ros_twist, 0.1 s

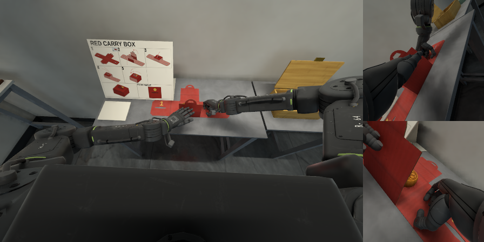R 501 -120 779, -8 24 -97, 94 34 0, 12, tips 14 22 90, 14 57 91, 5 36 62, -8 34 56, -18 33 50. L 391 13 821, 22 -21 -95, -71 64 -30, 25, tips 47 -87 63, 23 -120 81, 4 -129 86, -14 -122 81, -33 -102 73. Base. Camera 116 3 1377, 47 2 -88, 4 -100 0

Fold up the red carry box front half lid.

right_twist: {linear: {x: 0.000, y: 0.000, z: 0.000}, angular: {x: 0.00, y: 0.00, z: 0.00}}
right_gripper: {position: 0.016}
right_thumb: {thumb_x: 0.000, thumb_y: 0.000, thumb_z: 0.000}
right_index: {index_x: 0.009, index_y: -0.002, index_z: 0.009}
right_middle: {middle_x: 0.000, middle_y: 0.000, middle_z: 0.000}
right_ring: {ring_x: 0.000, ring_y: 0.000, ring_z: 0.000}
right_little: {little_x: 0.000, little_y: 0.000, little_z: 0.000}
left_twist: {linear: {x: 0.025, y: -0.005, z: 0.009}, angular: {x: 0.00, y: 0.00, z: 0.00}}
left_gripper: {position: 0.025}
left_thumb: {thumb_x: 0.000, thumb_y: 0.000, thumb_z: 0.000}
left_index: {index_x: 0.000, index_y: 0.000, index_z: 0.000}
left_middle: {middle_x: 0.000, middle_y: 0.000, middle_z: 0.000}
left_ring: {ring_x: 0.000, ring_y: 0.000, ring_z: 0.000}
left_little: {little_x: 0.000, little_y: 0.000, little_z: 0.000}
cmd_vel: {linear: {x: 0.000, y: 0.000}, angular: {z: 0.00}}
